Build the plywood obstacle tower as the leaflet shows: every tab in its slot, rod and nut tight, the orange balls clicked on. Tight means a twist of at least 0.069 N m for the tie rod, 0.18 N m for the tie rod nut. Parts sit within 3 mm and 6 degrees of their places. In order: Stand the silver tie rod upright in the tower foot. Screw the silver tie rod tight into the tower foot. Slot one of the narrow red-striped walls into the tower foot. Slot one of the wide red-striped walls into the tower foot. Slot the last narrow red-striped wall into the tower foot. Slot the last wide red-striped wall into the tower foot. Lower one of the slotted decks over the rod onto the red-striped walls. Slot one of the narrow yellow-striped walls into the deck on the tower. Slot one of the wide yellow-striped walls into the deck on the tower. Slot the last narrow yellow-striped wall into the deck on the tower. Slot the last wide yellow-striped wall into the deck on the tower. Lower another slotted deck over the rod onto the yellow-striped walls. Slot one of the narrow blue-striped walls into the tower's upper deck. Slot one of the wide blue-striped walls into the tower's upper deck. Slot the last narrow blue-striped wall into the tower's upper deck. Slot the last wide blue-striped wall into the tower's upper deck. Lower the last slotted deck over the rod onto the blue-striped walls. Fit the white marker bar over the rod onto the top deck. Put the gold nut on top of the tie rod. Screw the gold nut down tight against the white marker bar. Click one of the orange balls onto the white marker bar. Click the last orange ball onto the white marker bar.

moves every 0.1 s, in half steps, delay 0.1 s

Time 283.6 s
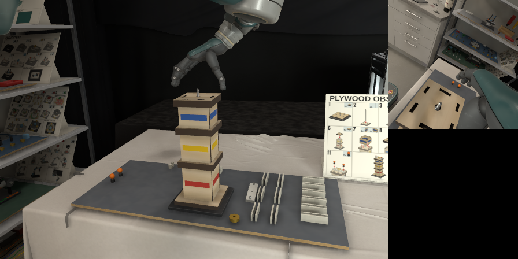C516 R501532474485597480404491528096t516477617i521617618m504617619r488618616l472614595e527481398

R500480527
hold
hold
hold
R498500499
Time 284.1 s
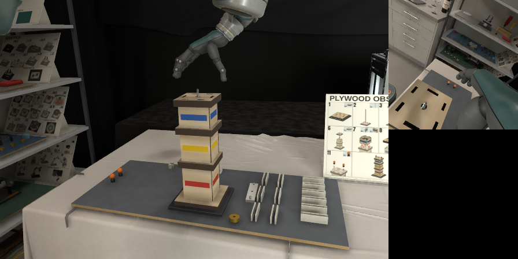C516 R502528479485597480404491528096t515477617i521617618m504617619r488618616l472614595e522478405

Ri499499500m500499500
Rt500502502i498497502m500481502r500491502l500498502
Rt500506504i496493504m500448491r500458501l501479511
Rt501509505i495491505m501434468r501433480l505445507
Rt500509504i496492504m502451458r502436457l507429479
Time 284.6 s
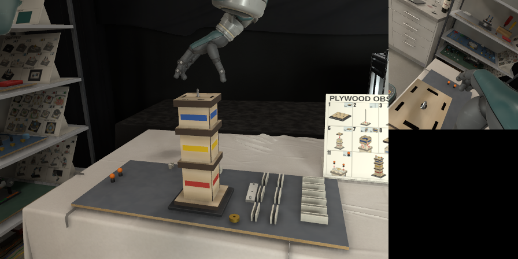C516 R502528479485597479404491528096t515480620i518612621m504580617r488591619l472602603e522478405

Rm502477468r502464455l505449457
Rm501494486r501490471l503479461
Rm500498494r501498487l500498480
Rm500499496l500500493
Rr500500498l500500496
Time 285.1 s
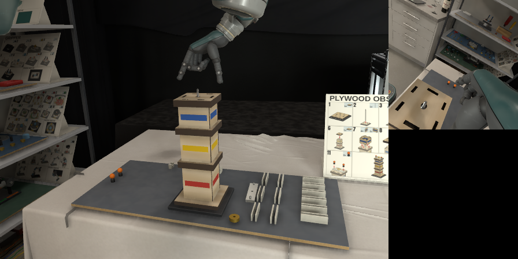C516 R502528479485597480404491528072t515488623i515606624m506544577r490540569l478539562e522478405

Rr500500498
Rm500500499 B501498500
Rr500500499 B505492500
B512481500
B519470500
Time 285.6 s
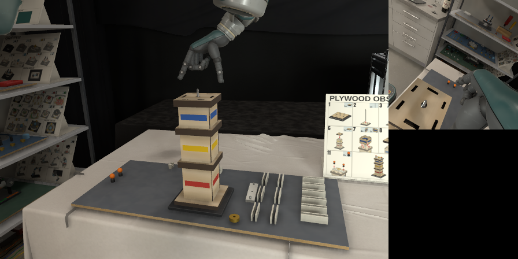C516 R504528479486597480404492528072t515488623i515606624m506544574r490540566l478539559e523478406

B525461499
B527457499
B527457499
B525461500
B521467500
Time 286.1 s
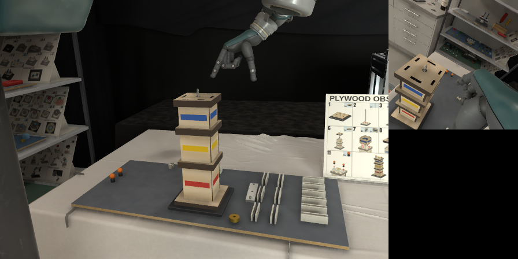C516 R529529485485597479404491528072t515488623i515606624m506544574r490540566l478539559e545478410

B515476500
B508488500
hold
hold
hold
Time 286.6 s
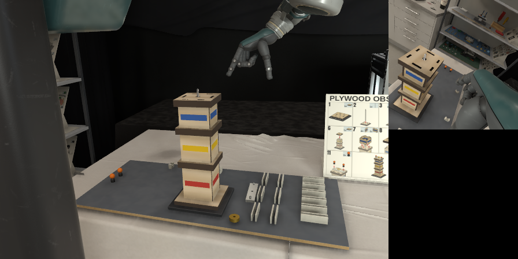C516 R538528487485597480404491528072t515488623i515606624m506544574r490540566l478539559e558478413

hold
hold
hold
hold
hold
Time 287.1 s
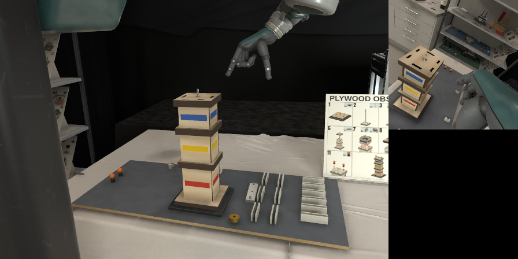C516 R538528487485597479404491528072t515488623i515606624m506544574r490540566l478539559e557478413

hold
hold
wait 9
R497500497
R497506497e495508505
R498518499e495520505
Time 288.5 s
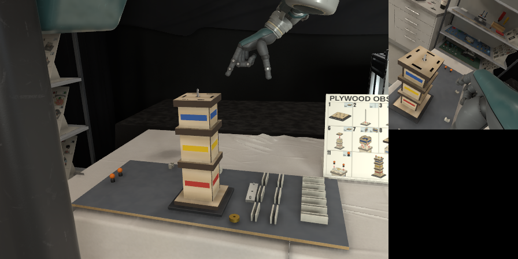C516 R538528487485597480404491528072t515488623i515606624m506544574r490540566l478539559e558478413

R496532499e495534505
R496542499e495544505
R497550497e495548505
R497554497e493548506
R497546497e495544505
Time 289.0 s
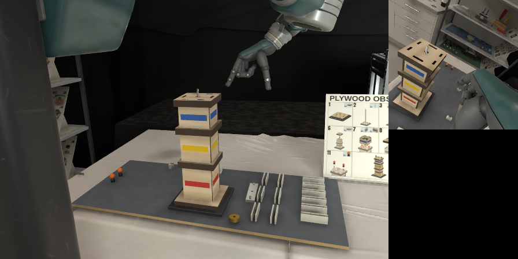C516 R538538487485597480404491528072t515488623i515606624m506544574r490540566l478539559e557487413

R495540497e495542505
R497536497e497538505
R496536499e495538505
R498538499e495540505
R498538499e495540505
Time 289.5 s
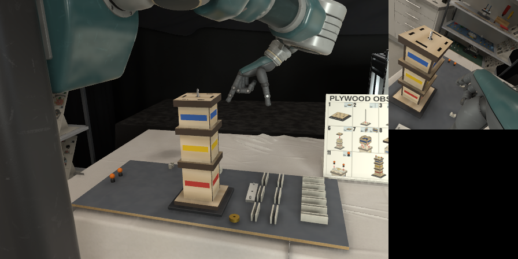C516 R538549487485597480404491528072t515488623i515606624m506544574r490540566l478539559e557498413

R497540497e497540505
R495540497e497540505
R497538497e497540505
R498536499e497540505
R498540499e497544505
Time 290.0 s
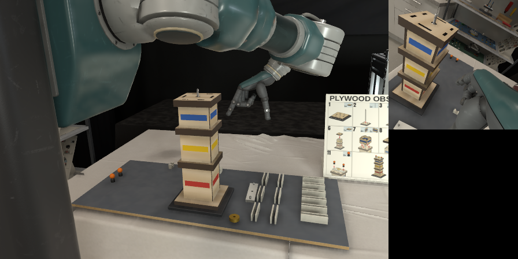C516 R538561487485597480404491528072t515488623i515606624m506544574r490540566l478539559e557510413

R498538499e497544505
R497530497e499538502
R497516497e499522502
hold
R496498499
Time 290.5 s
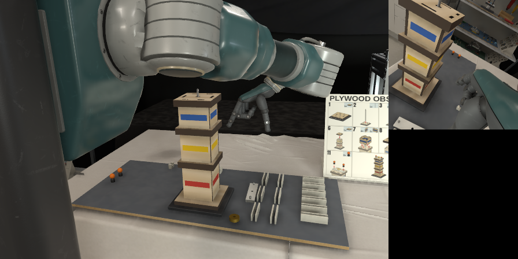C516 R538568487485597480404491528072t515488623i515606624m506544574r490540566l478539559e558518413

hold
hold
hold
hold
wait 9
R504542489510502491500t500508502i500497501
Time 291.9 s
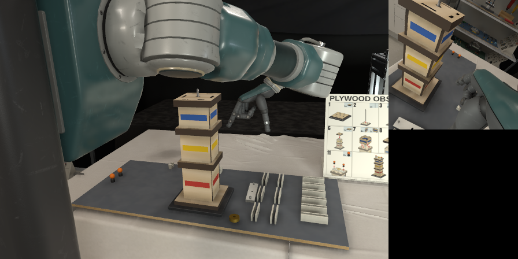C516 R538568487485597480404491528072t515488623i515606624m506544574r490540566l478539559e557518413

R510584481521502483500t500514502i500492502
R514608474525502482500t500515500i500489502
R511604479523502484500t500512496i500488501
R507606486518502488500t500510489i500489494e502540473
R503606493510500491500t501511484i500490491e486540493
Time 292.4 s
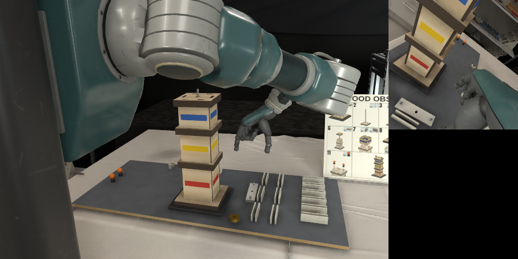C516 R541588483496600494404498529050t515504623i515594626m506544574r490540566l478539559e562527403

R499608496505500497500t501509486i500489484e472544511
R497602497t501509492i501489487
R497562497t500504497i501491491
R497522497t500504499i500497497
Ri500499499
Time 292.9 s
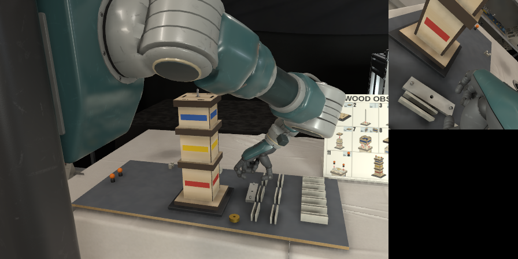C516 R542613483499600499404499529026t516518607i516576608m506544574r490540566l478539559e556536404

Rt500502499i500497499m500500499r500500499
Rt500501500i500499500m501500500r500501500
Rt500501500i500497500m500500499r500500499
R498496500t500500501i500501500m500500501r500500501
hold
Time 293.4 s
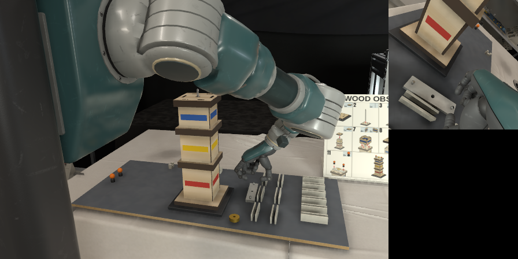C516 R542613483499600499404500529022t516521606i517572607m506544574r490540566l478539559e556537404

Rt500499500i500501500
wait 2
R498512499r500500499
R496524499
R496526499
R496520499
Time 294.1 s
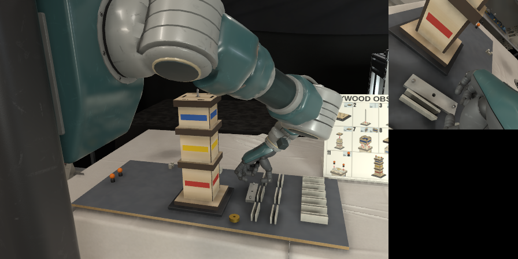C516 R542616483499600499404500529023t516520607i517573607m506544575r490540566l478539559e555538405

R498516499
R498514499
hold
R497502497
hold
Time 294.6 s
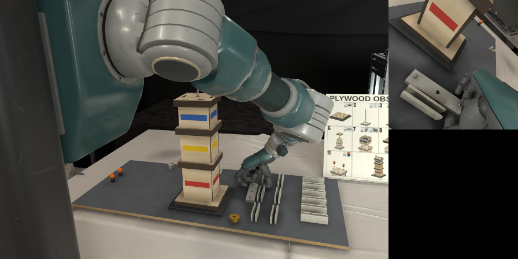C516 R542620483499600499404499529023t516520607i517573607m506544575r490540566l478539559e552540407

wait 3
Ri500500501
R499500496
hold
hold
Rt500503500i500497500
Rt501505500i501495500
hold
Rt501503500i501495500
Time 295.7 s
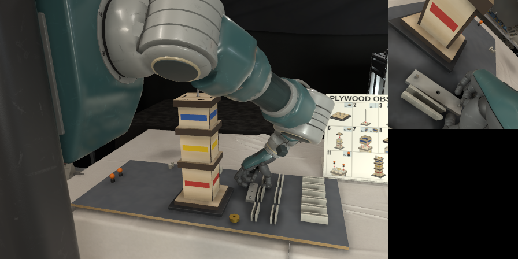C516 R542620483499600500404499529019t517523607i517571607m506544575r490540566l478539559e552540406

Rt500502500i500495500
Ri500495500
Rt500502500i500495501
Rt500503500i500495501
R498500499i500500501
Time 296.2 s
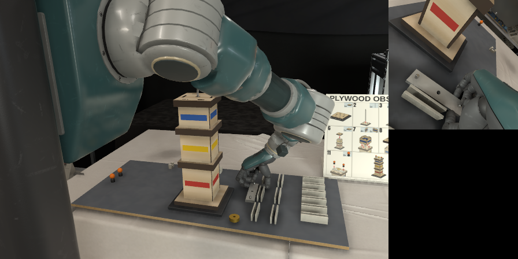C516 R542620483499600499404500529014t517526607i517566608m506544575r490540566l478539559e552540406

Rt500502498i500497498m500500499
Rt501506497i501494496m500500497r500500497l501500498
Rt501509496i502490495
Rm500500497r500500497l501501497
Rt501509497i502490496m500500497r500500497l501501497
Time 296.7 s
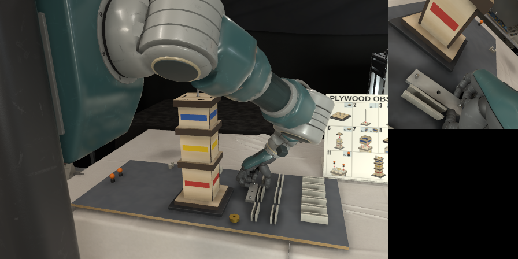C516 R542620483499600499404500529011t517528606i518565607m506544572r490540563l479539558e552540406

Rm500500497r500500497
Rm500500497r500500497l500500498
R498498499m500500497r500500497l500500498
R498492499
R497480497m500500497r500501497l500501498
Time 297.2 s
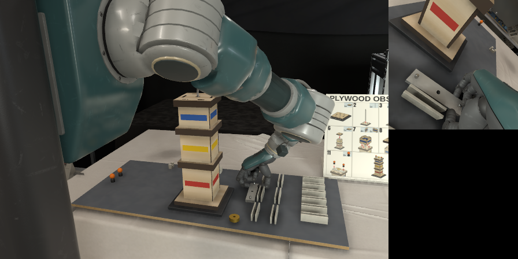C516 R542620483499600499404500529011t517528606i518565607m506544568r490540560l479540554e552540406

R498460499
R498446499i501489496m500500497l500501498
R496460499
R496484499m500501498r499501499l500501499
hold
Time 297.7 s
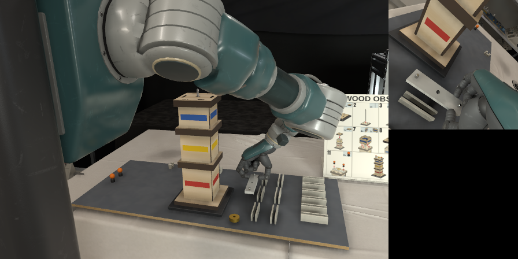C516 R542612483500600500404500529011t518528607i517564608m506544564r490541557l478541551e557536403

hold
Rr500502499
hold
R498474499500504500500
R498432499500510500500e532468478
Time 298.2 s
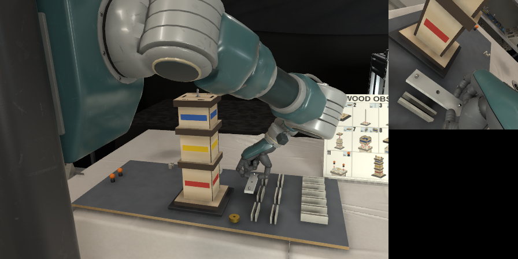C516 R542611483499600499404500529012t518528607i517564608m506545563r490543556l478542551e557536403

R500400498500520500500e546452467
R499392496500530500500
R498396499500534500500
R496398499500536500500
R496400499499538502500
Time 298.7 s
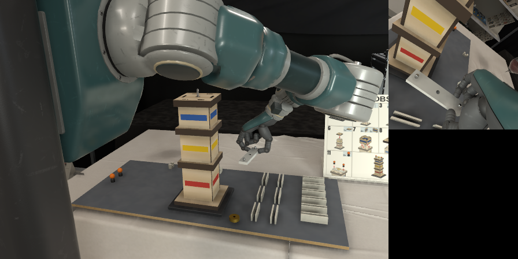C516 R542587483500600500413500550012t518528607i517564608m506545563r490543556l478542551e567526394

R498400499499538502500e527454473
R499400496498538500500
R499400494500538500500
R497404488500538502500
R498406482499538502500
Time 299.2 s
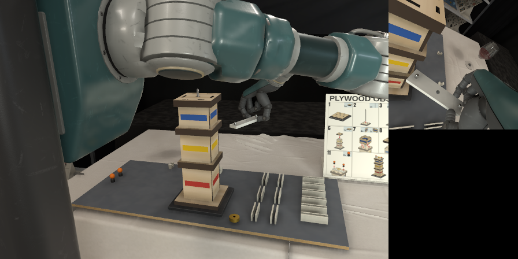C516 R542561482499600500435500576012t518528607i517564608m506545563r490543556l478542551e574515386

R498408474498538500500
R500410465498538500500
R496416458500538500500e514462456
R493422452500538500500e512462456
R481430455499538502500
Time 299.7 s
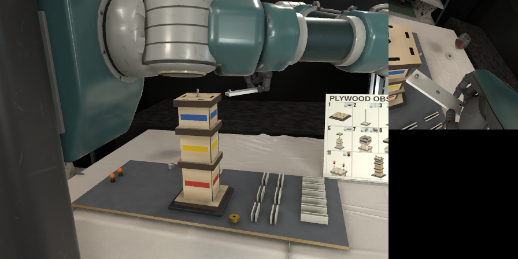C516 R542538474499600500465500594012t518528607i517564608m506545563r490543556l478542551e578505376

R468444460499538502500
R450458471498538500500
R433470479498538500500
R418480484498538500500
R409490489498538500500
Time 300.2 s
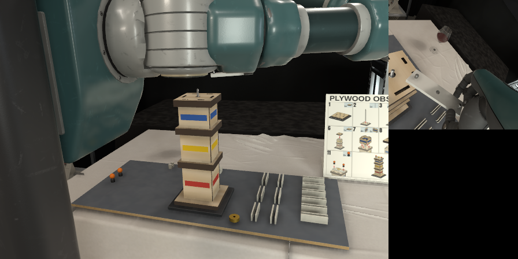C516 R531526466497600500499500600012t518528607i517564608m506545563r490543556l478542551e579499374

R404504492498536500500
R404514494500536500500e473492585
R427526495500528500500e475500568
R462536497e488508529
R489534496
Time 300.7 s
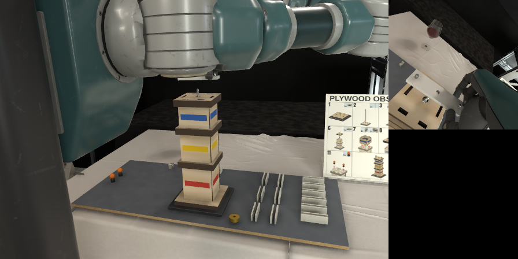C516 R510529464497600500527500596012t518528607i517564608m506545563r490543556l478542551e573497393

R499518496t499509496i502489494
hold
hold
hold
hold
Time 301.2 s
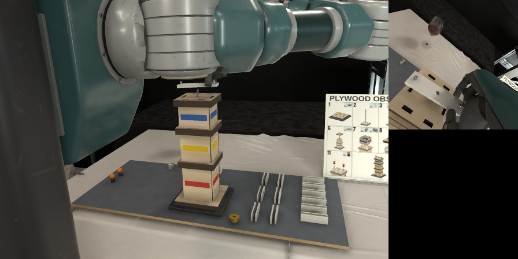C516 R510533464497600500527501596012t517528607i517564608m506545563r490543556l478542551e573499394

R498502500501504504500
R496506501503508505500
R496506501
hold
hold
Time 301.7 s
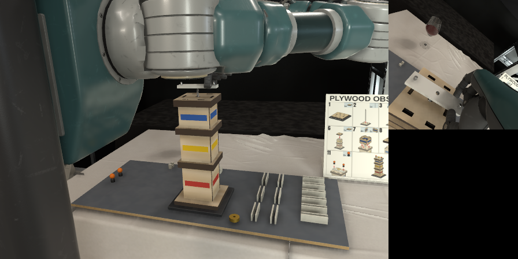C516 R510534464495600502531500595012t517528607i517564608m506545563r490543556l478542551e573500394

hold
R498502499
R498506499
R497510497
R497508497
R496504499
hold
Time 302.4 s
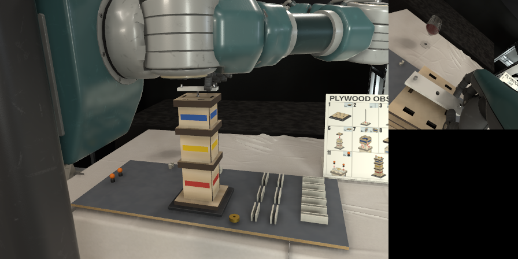C516 R510536464495600502531500595012t517528607i517564608m506545563r490543556l478542551e573501393

hold
hold
R498508499
R499516496
R499520496
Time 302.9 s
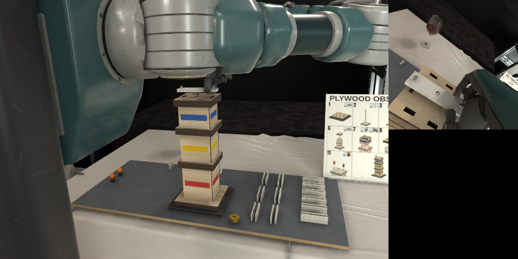C516 R510537464495600501531500595012t517528607i517564608m506545563r490543556l478542551e573501393

R498518499500500502500
R496512499
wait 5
R496500501
hold
hold
hold
